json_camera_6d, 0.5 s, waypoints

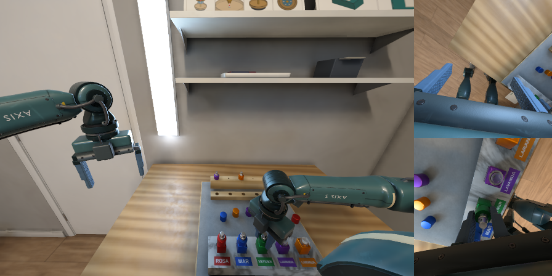R 174 309 424, 0 92 40, 50 35 -79, 27. L -246 104 377, 0 92 40, 91 -16 37, 110. Base. Camera 551, 0 -92 -40
{"right": {"position": [0.174, 0.309, 0.424], "rotation": [0.866, -0.202, 0.458, 0.500, 0.345, -0.794], "gripper": 0.027}, "left": {"position": [-0.246, 0.104, 0.377], "rotation": [-0.409, -0.365, 0.837, 0.913, -0.163, 0.375], "gripper": 0.110}, "base": [0.000, 0.000, 0.000]}

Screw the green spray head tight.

{"right": {"position": [0.174, 0.309, 0.424], "rotation": [0.843, 0.216, -0.493, -0.538, 0.337, -0.772], "gripper": 0.021}, "left": {"position": [-0.246, 0.104, 0.377], "rotation": [-0.409, -0.365, 0.837, 0.913, -0.164, 0.375], "gripper": 0.110}, "base": [0.000, 0.000, 0.000]}
